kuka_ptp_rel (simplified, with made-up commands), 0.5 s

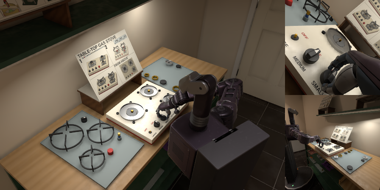R joints 74 64 -93 129 49 -51 42, 429 -140 868, 1 0 -100, 82 57 1, 31, tips 14 16 105, 20 60 106, 5 60 105, -8 36 47, -18 35 43. Torso joints 630. Base. Camera -372 504 1873, 65 -41 -64, -53 -85 0

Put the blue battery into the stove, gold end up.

PTP_REL {A1 0.01, A2 0.08, A3 -0.01, A4 -0.05, A5 0.09, A6 0.08, A7 -0.12}
GRIP(44.2)
SET_thumb({thumb_x -1.1, thumb_y -6.2, thumb_z 0.2})
SET_index({index_x 0.1, index_y 7.4, index_z 0.2})
SET_middle({middle_x 0.0, middle_y 8.4, middle_z 0.2})
SET_ring({ring_x 0.1, ring_y -0.9, ring_z 5.0})
SET_little({little_x 0.1, little_y -1.1, little_z 3.5})
